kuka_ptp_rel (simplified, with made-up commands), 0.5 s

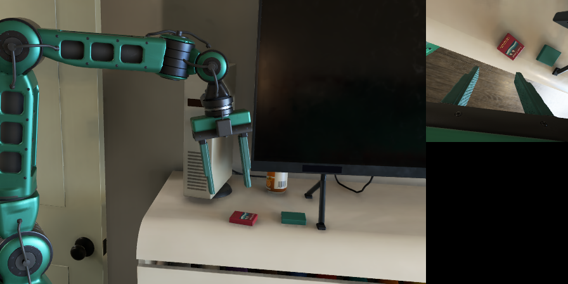R joints 16 -3 -21 103 14 69 78, 610 -380 109, 8 -16 -98, 78 -61 16, 73. Camera -205 -1046 478, 73 64 -25, 67 -74 3

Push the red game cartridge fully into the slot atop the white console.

PTP_REL {A1 1.61, A2 4.71, A3 -1.10, A4 -3.53, A5 1.71, A6 5.73, A7 14.83}
